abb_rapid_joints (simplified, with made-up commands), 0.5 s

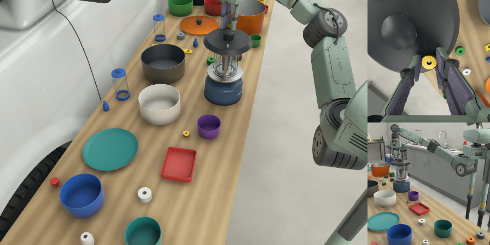R joints 52 111 -74 60 -78 114 -76, 783 -200 279, 0 0 -100, 100 -2 0, 24. Torso joints 615. Base. Camera 108 636 847, 52 -47 -71, -67 -74 -1
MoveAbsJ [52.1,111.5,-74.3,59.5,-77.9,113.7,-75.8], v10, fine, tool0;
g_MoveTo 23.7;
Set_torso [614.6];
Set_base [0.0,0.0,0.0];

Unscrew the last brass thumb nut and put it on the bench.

MoveAbsJ [52.2,111.1,-73.5,60.0,-78.7,113.8,-140.4], v10, fine, tool0;
g_MoveTo 21.3;
Set_base [-0.1,-0.1,0.0];
